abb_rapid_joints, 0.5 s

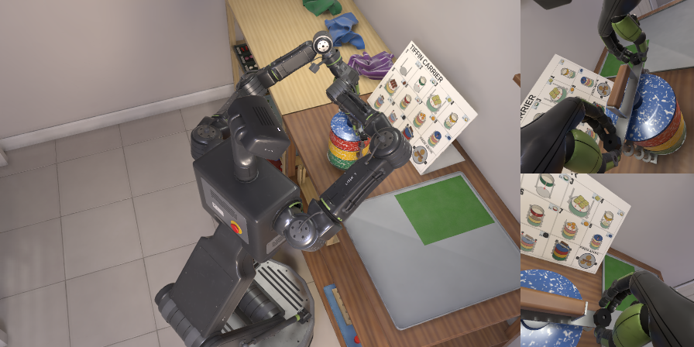R joints 123 10 -110 91 91 -96 120, 497 -48 1044, -1 0 -100, 69 -72 -1, 25, tips 14 26 124, 24 66 125, 6 66 125, -10 40 63, -21 39 57. L joints 80 25 -47 70 86 -91 -32, 573 113 1043, 0 0 -100, -31 95 0, 20, tips 15 -29 124, 24 -65 125, 6 -63 124, -10 -42 56, -22 -41 51. Torso joints 369. Base. Camera -470 -662 2286, 38 47 -80, 74 -67 -4
T_ROB_R: MoveAbsJ [122.8,9.8,-109.7,91.4,91.1,-96.5,120.1], vmax, fine, tool0;
T_ROB_R: g_MoveTo 24.8;
T_ROB_R: Set_thumb [13.7,26.4,123.7];
T_ROB_R: Set_index [23.9,66.1,125.0];
T_ROB_R: Set_middle [6.1,66.5,125.0];
T_ROB_R: Set_ring [-9.6,40.0,63.0];
T_ROB_R: Set_little [-21.0,39.1,56.9];
T_ROB_L: MoveAbsJ [80.3,25.0,-46.6,69.7,86.5,-91.5,-31.9], vmax, fine, tool0;
T_ROB_L: g_MoveTo 20.0;
T_ROB_L: Set_thumb [15.0,-29.1,124.4];
T_ROB_L: Set_index [24.3,-65.0,125.1];
T_ROB_L: Set_middle [5.8,-63.1,124.5];
T_ROB_L: Set_ring [-10.0,-42.5,55.9];
T_ROB_L: Set_little [-21.6,-41.5,50.9];
Set_torso [368.5];
Set_base [0.0,0.0,0.0];

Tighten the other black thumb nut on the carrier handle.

T_ROB_R: MoveAbsJ [119.1,30.2,-104.2,106.3,81.5,-66.2,65.3], vmax, fine, tool0;
T_ROB_R: g_MoveTo 16.1;
T_ROB_R: Set_thumb [16.1,35.7,121.8];
T_ROB_R: Set_index [23.0,62.3,124.0];
T_ROB_R: Set_middle [6.0,62.7,123.5];
T_ROB_R: Set_ring [-9.5,40.8,63.8];
T_ROB_R: Set_little [-21.0,39.1,59.0];
T_ROB_L: MoveAbsJ [80.4,24.9,-46.6,69.4,86.5,-91.5,-32.0], vmax, fine, tool0;
T_ROB_L: g_MoveTo 4.8;
T_ROB_L: Set_thumb [14.9,-36.1,122.5];
T_ROB_L: Set_index [23.5,-61.4,124.3];
T_ROB_L: Set_middle [5.8,-59.1,122.5];
T_ROB_L: Set_ring [-10.0,-42.5,56.9];
T_ROB_L: Set_little [-21.6,-41.5,51.9];
Set_base [0.0,0.1,0.0];
